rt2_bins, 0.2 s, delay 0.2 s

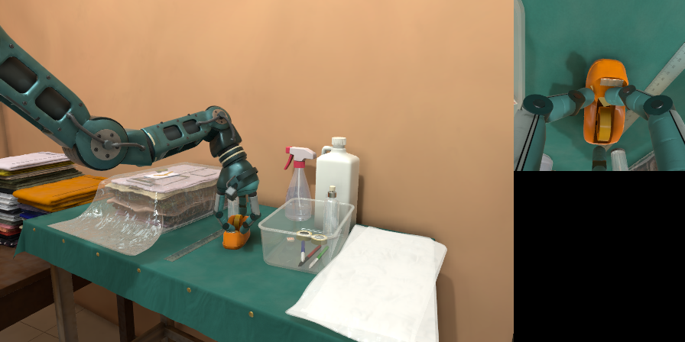R 594 -145 46, 11 9 -99, 3 100 9, 60, tips 0 -15 152, 14 8 152, -73 42 152. Camera -76 -643 351, 81 54 -21, 55 -83 0

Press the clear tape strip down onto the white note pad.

0 128 128 128 128 128 128 164 128 135 127 124 126 128 128 128 128
